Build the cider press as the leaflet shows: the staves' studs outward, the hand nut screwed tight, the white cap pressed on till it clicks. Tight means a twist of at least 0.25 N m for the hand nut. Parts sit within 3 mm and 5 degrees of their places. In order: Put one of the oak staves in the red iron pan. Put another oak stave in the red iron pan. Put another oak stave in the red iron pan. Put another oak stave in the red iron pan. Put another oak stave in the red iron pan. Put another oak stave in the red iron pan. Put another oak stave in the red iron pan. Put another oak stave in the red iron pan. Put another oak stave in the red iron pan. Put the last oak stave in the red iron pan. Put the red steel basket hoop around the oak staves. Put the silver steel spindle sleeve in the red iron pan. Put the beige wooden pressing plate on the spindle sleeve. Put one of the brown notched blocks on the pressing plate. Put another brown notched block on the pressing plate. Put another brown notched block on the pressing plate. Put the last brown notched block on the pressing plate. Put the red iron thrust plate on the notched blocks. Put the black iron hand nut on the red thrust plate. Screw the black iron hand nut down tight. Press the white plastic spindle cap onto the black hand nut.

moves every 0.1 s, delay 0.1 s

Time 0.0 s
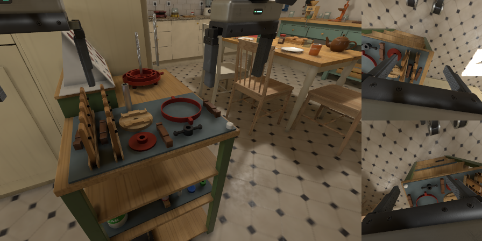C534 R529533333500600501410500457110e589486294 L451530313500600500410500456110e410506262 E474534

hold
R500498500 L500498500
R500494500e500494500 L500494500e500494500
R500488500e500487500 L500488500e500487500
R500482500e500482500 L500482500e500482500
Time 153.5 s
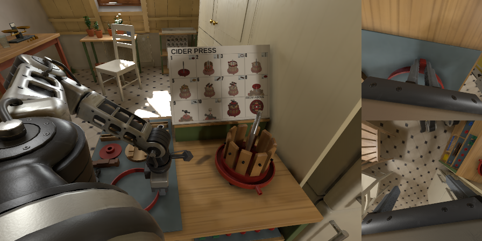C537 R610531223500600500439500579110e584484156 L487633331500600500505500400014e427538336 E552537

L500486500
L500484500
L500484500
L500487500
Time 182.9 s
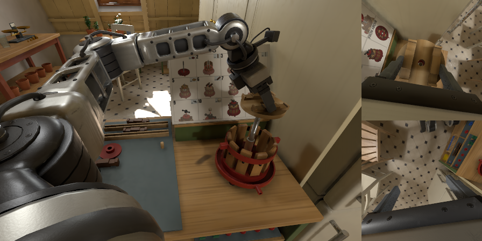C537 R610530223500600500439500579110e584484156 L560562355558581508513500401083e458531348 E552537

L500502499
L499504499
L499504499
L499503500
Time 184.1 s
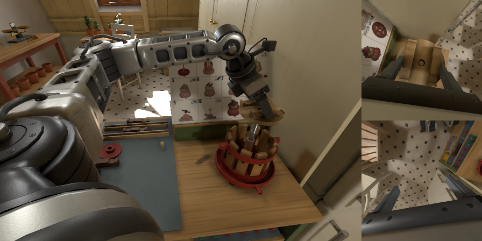C537 R610530223500600500439500579110e584484156 L560568355558581508513500401083e457533347 E552537

L500504500
L500505500
L500505500
L500503500500500499500
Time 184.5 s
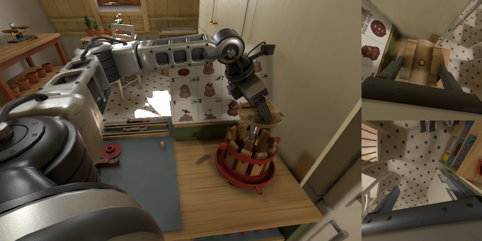C537 R610530223500600500439500579110e584484156 L560570355558581508513500401083e456533347 E552537

hold
hold
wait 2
L500512500
L500525500
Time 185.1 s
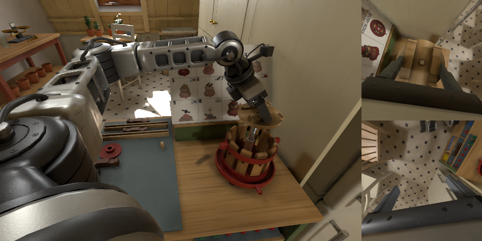C537 R610530223500600500439500579110e584484156 L560570355558581508513500401083e456534347 E552537

L500533500
L500534500
L500531499
L500526499
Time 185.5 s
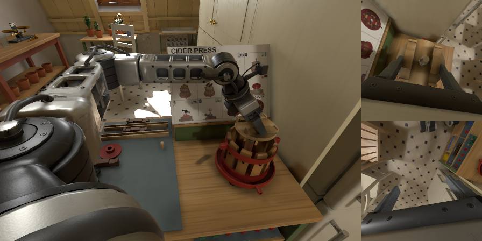C537 R610530223500600500439500579110e584484156 L560584355558581508513500401083e456538347 E552537

L499520500
L499515500
L500508500
hold
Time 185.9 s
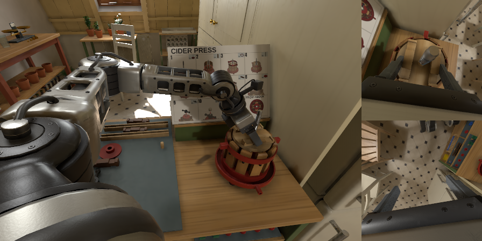C537 R610530223500600500439500579110e584484156 L560593355558581508513500401083e456541347 E552537

hold
L500501500500500500514
L500501500500500500513
hold
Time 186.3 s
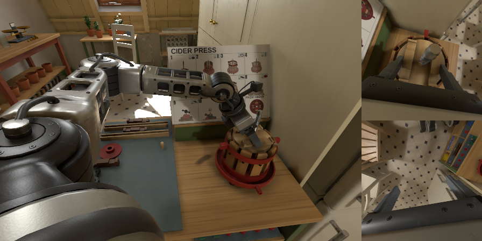C537 R610530223500600500439500579110e584484156 L560594355558581508513500401097e456541347 E552537

hold
L499492500
L496480500
L487472503500497501500
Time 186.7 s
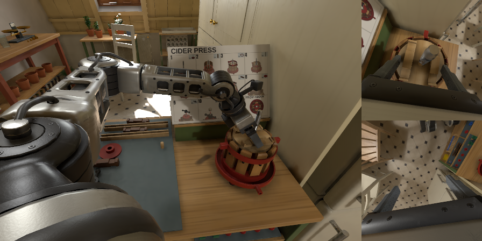C537 R610530223500600500439500579110e584484156 L559591355558581508513500401096e456541347 E552537

L476472510499493503500
L467476518499489504460e477486495
L460484524499487504460
L455491527498486504460
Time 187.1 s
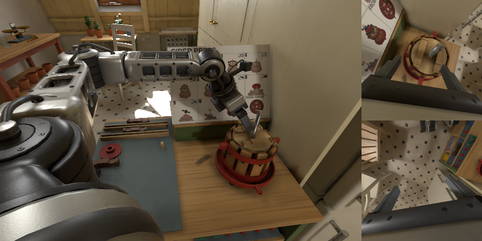C537 R610531223500600500439500579110e584484156 L548580361554583514526500403079e448536345 E552537

L454497528498486505488
L454498529498486505500
L454500530498485504500
L454501529498485504500
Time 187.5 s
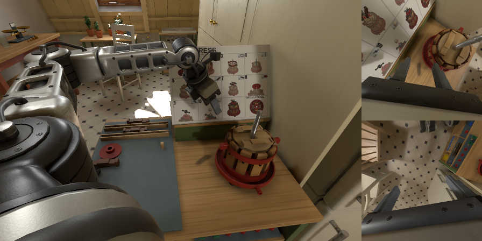C537 R610531223500600500439500579110e584484156 L527578374544587522546500411052e435534341 E552537

L454500529497486505500
L454500529497486504500
L454501529497486504500
L454500528497486504500
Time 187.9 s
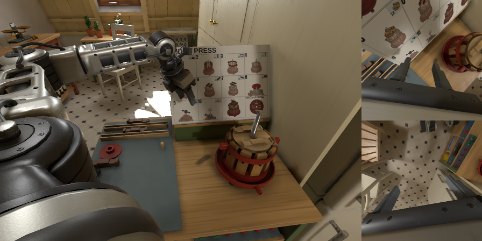C537 R610531223500600500439500579110e584484156 L506579387533591527565499424052e427534336 E552537

L454500528497486503500
L454501528497486503500
L454501528497485504500
L455501528497485503500
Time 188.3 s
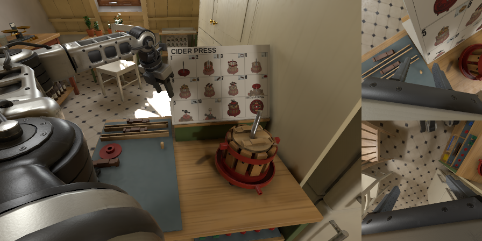C537 R610531223500600500439500579110e584484156 L486579400522593528580499440052e423533333 E552537

L455504527496486503500
L455510526496486503500
L458518526496486502500
L461526523496486502500
